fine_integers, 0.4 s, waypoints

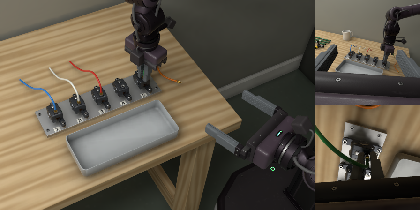R 447 -352 67, 0 -1 -100, -35 94 -1, 10. L 468 24 333, 31 -95 -7, -95 -31 -2, 110. Camera 922 453 1084, -35 -53 -78, -87 49 5
44726,-35195,6671,-5541,30897,-160,1022,46826,2404,33267,14952,-11027,14110,11000

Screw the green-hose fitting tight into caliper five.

44750,-35191,6679,-5537,30900,-114,0,46840,2410,33266,14941,-11026,14123,11000
